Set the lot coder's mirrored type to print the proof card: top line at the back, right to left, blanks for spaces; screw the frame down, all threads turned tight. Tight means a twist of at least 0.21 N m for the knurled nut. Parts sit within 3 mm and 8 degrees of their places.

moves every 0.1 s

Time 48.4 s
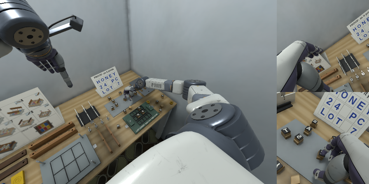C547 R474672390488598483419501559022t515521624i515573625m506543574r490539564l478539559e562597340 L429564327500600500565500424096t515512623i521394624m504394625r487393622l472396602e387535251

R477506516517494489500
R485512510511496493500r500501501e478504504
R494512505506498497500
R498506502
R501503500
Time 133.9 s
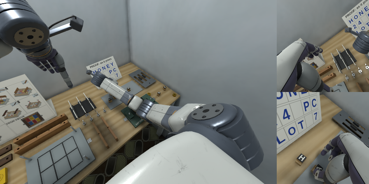C547 R441647394480597512556501583022t515521624i515573625m506544574r490540566l478539559e509618322 L429564327500600500565500424096t515512623i521394624m504394625r487393622l472396602e387535251

R469512519503523504500
R481512512503515503500
R492510507
R498506503
R501504501500501500500
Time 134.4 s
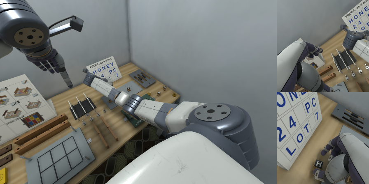C547 R434651399480596519570501571022t515521624i515573625m506544574r490540566l478539559e493608322 L429564327500600500565500424096t515512623i521394624m504394625r487393622l472396602e387535251

hold
R500500500500500500500
hold
hold
R501507499t500504500i500496500
R501512499
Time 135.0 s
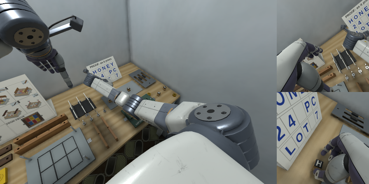C547 R434653399480596519570501571020t515523624i516571625m506544574r490540566l478539559e493608322 L429564327500600500565500424096t515512623i521394624m504394625r487393622l472396602e387535251

R500512499t500504500
R499507500t499503500i499496500
R500504500t499503500
Rt500503500i500496500
Rt500503500i500496500
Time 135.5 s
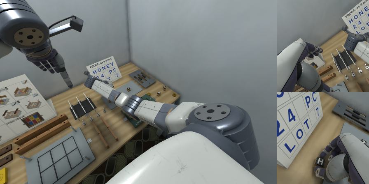C547 R434656399480596519570501571013t515527624i515566625m506544574r490540566l478539559e493608322 L429564327500600500565500424096t515512623i521394624m504394625r487393622l472396602e387535251

Rt500503500i500496500
Rt500503500i500496500
R500499500t500498500i500495500
R500494500i500495500
R501487500i501495500
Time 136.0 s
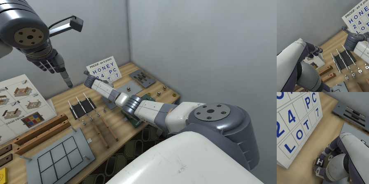C547 R434655399480596519570501571009t515528624i515561626m506544574r490540566l478539559e493608322 L429564327500600500565500424096t515512623i521394624m504394625r487393622l472396602e387535251

R505474499500497500500t500499500i501495500
R512466496500493500500i501495500e522511506
R526469492500485500500i500495500e542522506
R538480488499478500500i500495500
R550491485500472500500t500504500i500497499l501500500
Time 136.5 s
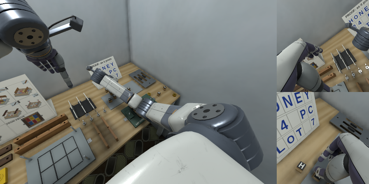C547 R445642395476596514552501586007t515527624i516553626m506544574r490540566l478539559e509616323 L429564327500600500565500424096t515512623i521394624m504394625r487393622l472396602e387535251

R556497482500467500500t501510498i502492497m500500498r500500498l501500499
R558500481500465500500t500506500i500498499m500500501r501500500l501500500
R558500480500465500500t500504501m500500501r500500501e592504495
R557500481500465500500t500502501r500500501l500500501
R557500481500465500500t500505500
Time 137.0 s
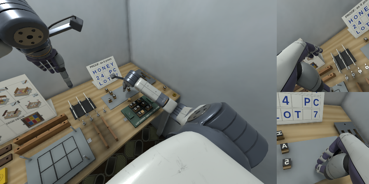C547 R474641384473596498494500600000t515534625i517547624m506544575r490540566l479539559e552622320 L429564327500600500565500424096t515512623i521394624m504394625r487393622l472396602e387535251

R557499481499465500500t500507499
R557499481499465501500t500507500
R552499483499468501500t500506500
R544500486500473501500t500507500
R531505491500480501500t501503499i500501501
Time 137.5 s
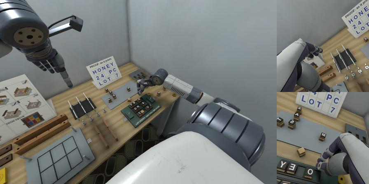C547 R499641375478596484444500583000t514538626i517549625m506544575r490540566l479539560e589605315 L429564327500600500565500424096t515512623i521394624m504394625r487393622l472396602e387535251

R519511495500488500500i500501501
R510515498499494500500t501503499
R504515499t501506498i501495498m500500498r500500498l500500498
R501511500m500500497r500500497
R500506500t500503499i500499500m500500497r500500497l500500498
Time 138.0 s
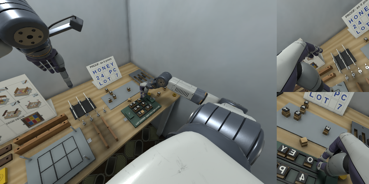C547 R503647374479596482437501578000t515538625i517549625m506544572r490540564l478539558e593602312 L429564327500600500565500424096t515512623i521394624m504394625r487393622l472396602e387535251

Rt500503499m500500499r500500499
R500501500m500500501r500500501l501500501
Rt501505498i500498499
Rt501506498i501496499m500500499r500501500l501500500
Rt500505499i500497499r500501498l500501499
Rt500504499i500499500m500500499r500500499
